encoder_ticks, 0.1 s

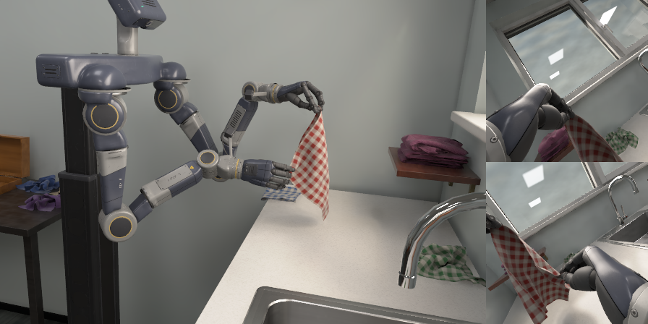R joints -29 8 -12 107 -53 -44 118, 529 36 1095, 71 65 -26, 70 -68 22, 0, tips 17 50 122, 23 57 127, 5 46 124, -13 47 122, -28 49 109. L joints 8 42 -10 113 25 -63 -5, 589 109 1277, 75 -30 -59, -55 22 -81, 0, tips 12 -50 122, 21 -45 124, 3 -54 125, -12 -46 119, -28 -49 109. Torso joints 646. Base. Camera 690 -1188 1442, -23 94 -25, 97 25 5
1718,2139,1915,3263,1446,1543,3396,0,17,50,122,23,57,127,5,46,124,-13,47,122,-28,49,109,2141,2526,1937,3333,2338,1329,1993,0,12,-50,122,21,-45,124,3,-54,125,-12,-46,119,-28,-49,109,646,0,0,2048

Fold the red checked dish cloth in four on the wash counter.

1776,2141,1936,3282,1555,1604,3207,0,20,82,102,19,29,115,6,36,118,-13,47,122,-28,50,109,2138,2536,1938,3304,2333,1342,1990,0,20,-81,103,18,-26,114,5,-44,120,-12,-47,119,-28,-50,109,646,0,0,2048
